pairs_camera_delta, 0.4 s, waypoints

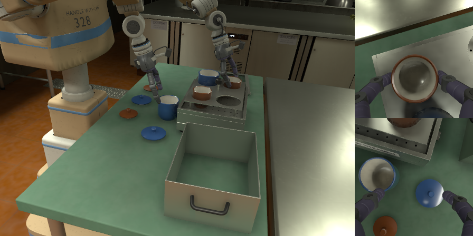R -64 -89 954, 29 83 47, 0 49 -87, 90, tips 0 -54 146, 0 53 147. L 216 -146 1082, 32 91 26, -50 40 -77, 60, tips 0 40 146, 0 -37 146. Base. Camera 1343, 6 -87 -50

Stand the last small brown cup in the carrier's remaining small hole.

R: position x=+11 y=-1 z=+35 rotation rx=+1.2 ry=-4.2 rz=-7.7 grip=+22 thumb thumb_x=+0 thumb_y=-11 thumb_z=+0 index index_x=+0 index_y=+11 index_z=+0 | L: position x=+1 y=-8 z=-3 rotation rx=+0.0 ry=+0.0 rz=+0.1 grip=+7 thumb thumb_x=+0 thumb_y=+5 thumb_z=+0 index index_x=+0 index_y=-5 index_z=+0 | base forward=+0 left=+0 turn_left=+0.0
